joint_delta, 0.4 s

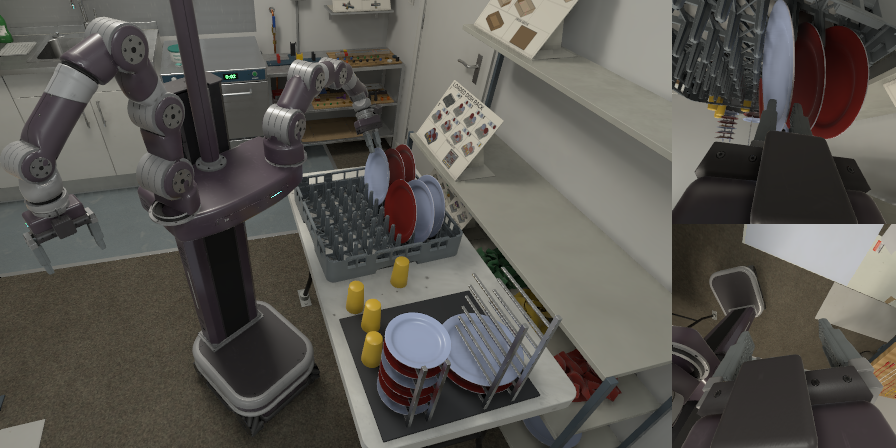R joints 75 -8 13 122 0 52 -75, 125 -444 440, 0 -1 -100, 0 -100 1, 94. L joints 106 53 38 41 -146 -75 -145, 55 644 224, 62 -17 -77, 34 94 7, 22. Torso joints 805. Base. Camera 955 -538 1083, -52 56 -65, 72 70 3

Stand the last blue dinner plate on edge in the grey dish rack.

L516488481498491469512500 B500500500
